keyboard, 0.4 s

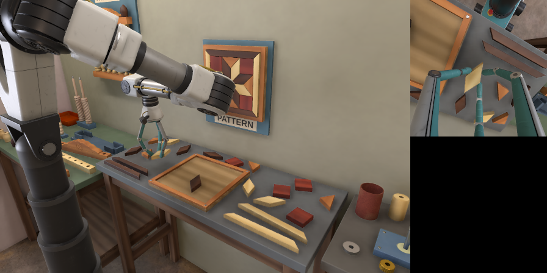R -213 505 1014, 0 100 0, -75 0 67, 33, tips 0 -27 199, 14 8 197, -21 15 199. Base. Camera 563, -2 40 92, 100 4 0

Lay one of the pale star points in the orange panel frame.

> d53 s73 e6 x15 middle 0 -2 0
